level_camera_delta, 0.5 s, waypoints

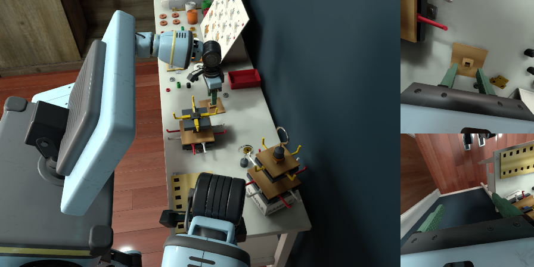R 13 655 266, 0 100 0, -13 0 99, 110. L 14 932 1014, 0 100 0, -24 0 97, 44. Base. Camera 1837, -3 75 66, 100 3 0

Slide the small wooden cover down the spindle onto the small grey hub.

L500534500 B500500500
